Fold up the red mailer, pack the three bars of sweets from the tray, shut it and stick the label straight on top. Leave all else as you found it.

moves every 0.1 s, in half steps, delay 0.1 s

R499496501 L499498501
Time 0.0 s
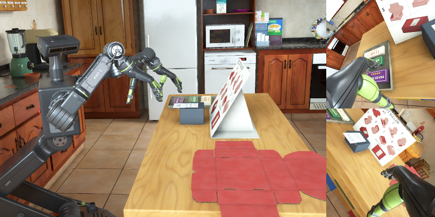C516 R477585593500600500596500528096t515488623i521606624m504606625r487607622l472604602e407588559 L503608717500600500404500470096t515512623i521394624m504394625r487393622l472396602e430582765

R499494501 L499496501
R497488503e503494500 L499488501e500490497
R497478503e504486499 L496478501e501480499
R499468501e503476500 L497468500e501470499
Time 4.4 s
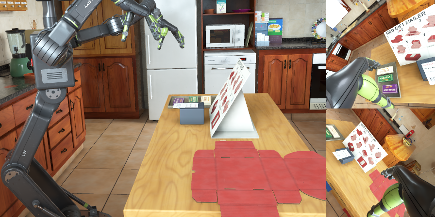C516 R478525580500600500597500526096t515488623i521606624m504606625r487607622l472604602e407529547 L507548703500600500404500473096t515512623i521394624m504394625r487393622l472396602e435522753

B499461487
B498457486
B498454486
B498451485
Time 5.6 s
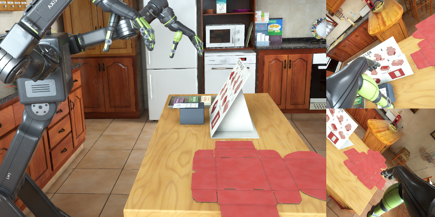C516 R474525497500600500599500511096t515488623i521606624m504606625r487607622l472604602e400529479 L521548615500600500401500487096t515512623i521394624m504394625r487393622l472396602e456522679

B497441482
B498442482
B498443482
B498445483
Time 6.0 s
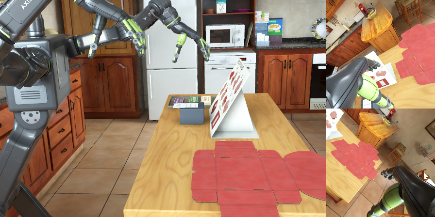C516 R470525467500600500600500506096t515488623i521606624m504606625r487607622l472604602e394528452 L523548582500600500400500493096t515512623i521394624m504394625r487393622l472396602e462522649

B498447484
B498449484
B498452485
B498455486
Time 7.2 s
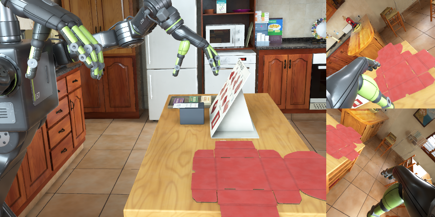C516 R455526406500600500600500494096t515488623i521606624m504606625r487607622l472604602e378528398 L521548515500600500400500504096t515512623i521394624m504394625r487393622l472396602e468522586

B500493498
hold
hold
hold
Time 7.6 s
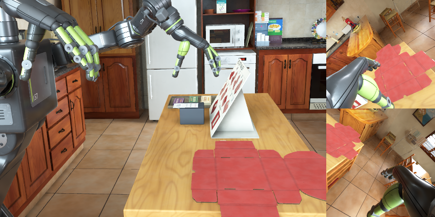C516 R454525403500600500600500494096t515488623i521606624m504606625r487607622l472604602e377528395 L521548512500600500400500505096t515512623i521394624m504394625r487393622l472396602e468522582

hold
hold
hold
hold
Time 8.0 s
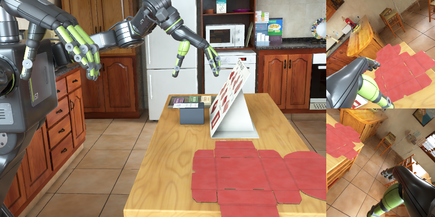C516 R455525403500600500600500494096t515488623i521606624m504606625r487607622l472604602e377529395 L521548512500600500400500505096t515512623i521394624m504394625r487393622l472396602e468522582

hold
hold
L497498503
L496500498499500501500
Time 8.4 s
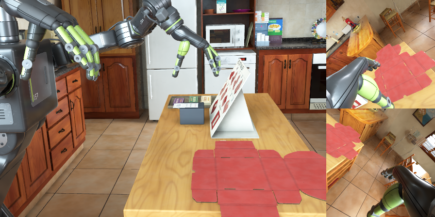C516 R454525403500600500600500494096t515488623i521606624m504606625r487607622l472604602e377528395 L521548512500600500400500505096t515512623i521394624m504394625r487393622l472396602e468522582

L495504494494502503500
L492508488489504505500
L488514481484504509500e501510504
L482518475480504513500e501508504
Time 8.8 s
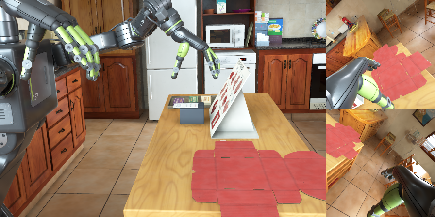C516 R455525403500600500600500494096t515488623i521606624m504606625r487607622l472604602e377528395 L520550509496600494400497507096t515512623i521394624m504394625r487393622l472396602e468524582

L480518470474504516500e501510507
L474516464468504519500e503516509
L469514458464506523500e502518511
L463508455458506525500e504522513
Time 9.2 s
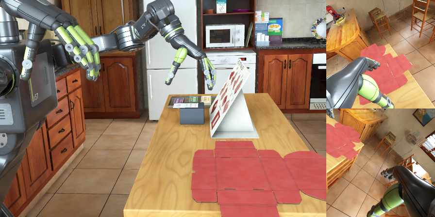C516 R455525403500600500600500494096t515488623i521606624m504606625r487607622l472604602e377528395 L515554501483595475402485512096t515512623i521394624m504394625r487393622l472396602e469526584

L459498453454504530500e502522517
L456484453451502532500e501520518
L455472455445500535500e502522520
L456456459442498538500e501524524
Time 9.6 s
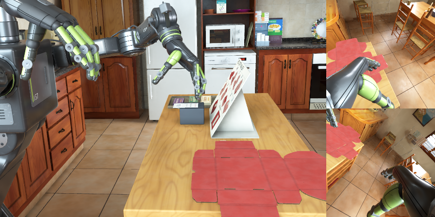C516 R455525403500600500600500494096t515488623i521606624m504606625r487607622l472604602e377528395 L505552488462575445408469522096t515512623i521394624m504394625r487393622l472396602e469530588

L457442466441498542500e501522521
L464428476438494547500e498520527
L474416486436490552500e498522527
L487408501434488556500e495522532
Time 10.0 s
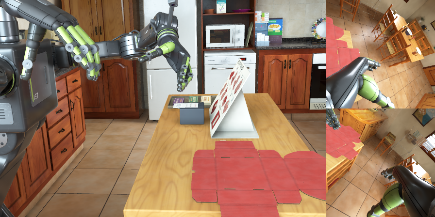C516 R455525403500600500600500494096t515488623i521606624m504606625r487607622l472604602e377529395 L496538480447528420420453537096t515512623i521394624m504394625r487393622l472396602e469535594

L504404516433484560500e495522532
L522406529434480567500e492526529
L540412545435478571500e493526531
L557426561437476576500e492524532
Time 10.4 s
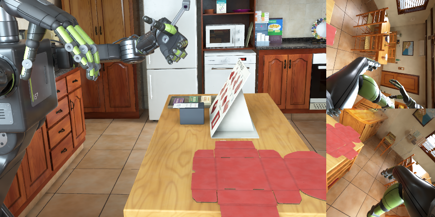C516 R455525403500600500600500494096t515488623i521606624m504606625r487607622l472604602e377529395 L499515483461463415440441553096t515512623i521394624m504394625r487393622l472396602e468539601

L574442576439472579500e489524535
L583462589442470582500e487522536
L587482599445468579500e486520535
L583502603452468578500e485512536
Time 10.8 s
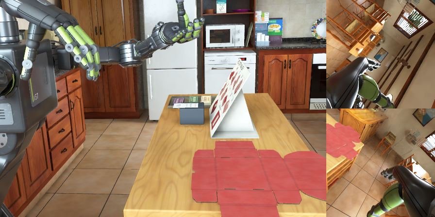C516 R455525403500600500600500494096t515488623i521606624m504606625r487607622l472604602e377528395 L518502501514422439463439570096t515512623i521394624m504394625r487393622l472396602e466544609

L573518607456466576500
L560536608464466575500
L545552606468466574500e479496542
L526566601475466573500e480500535
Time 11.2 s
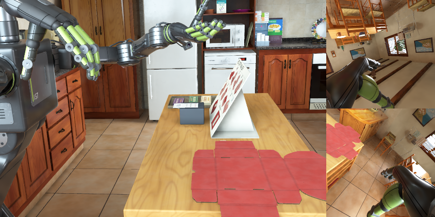C516 R455525403500600500600500494096t515488623i521606624m504606625r487607622l472604602e377529395 L536509525569433473477444580096t515512623i521394624m504394625r487393622l472396602e461544619

L511584594480468576500e479496536
L500598591483468576500e479494533
L490608589483470576500e478502532
L483614584482472577500e479512528
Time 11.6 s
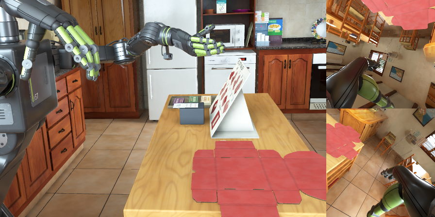C516 R454525403500600500600500494096t515488623i521606624m504606625r487607622l472604602e377529395 L540530546598480501488446583096t515512623i521394624m504394625r487393622l472396602e456544627

L479618577480472579500e484514521
L474618571478472578500e485520516
L465608563475474576500e487526512
L456596552474478571500e488528508
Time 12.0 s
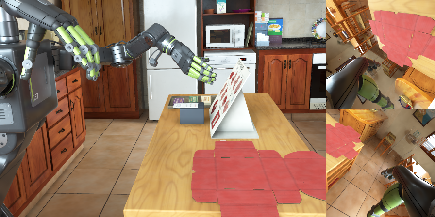C516 R455525403500600500600500494096t515488623i521606624m504606625r487607622l472604602e377529395 L534558563590538519500456590096t515512623i521394624m504394625r487393622l472396602e452547633

L449586545474480568500e488528508
L446572536475482564500
L442558529478484559500
L443542524480486555500
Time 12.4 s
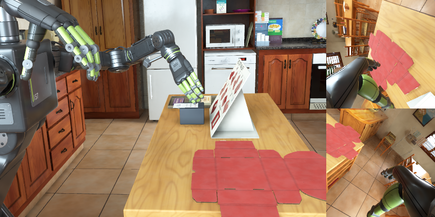C516 R455525404500600500600500494096t515488623i521606624m504606625r487607622l472604602e377529395 L522578572557580519504474597096t515512623i521394624m504394625r487393622l472396602e449553635

L446532518480490549500
L451524515483492543500e490520504
L454518515485494539500
L459510511486496532500
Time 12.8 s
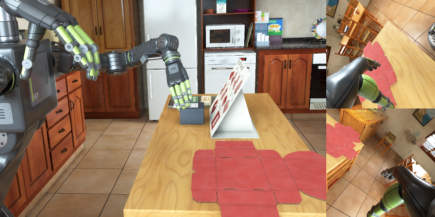C516 R454525403500600500600500494096t515488623i521606624m504606625r487607622l472604602e377529395 L510585575524597510503489599096t515512623i521394624m504394625r487393622l472396602e446556637

L466504510488496528500
L471502508489498524500
L479500506491498517500
L484500507494498511500
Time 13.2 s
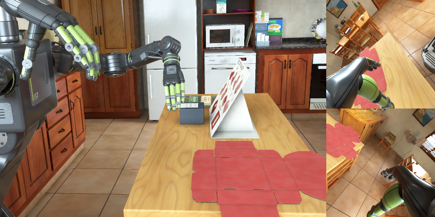C516 R455525404500600500600500494096t515488623i521606624m504606625r487607622l472604602e377529395 L502587577504600502502498600096t515512623i521394624m504394625r487393622l472396602e444558638

L490500504498500507500
L494498503500500503500
hold
hold
hold
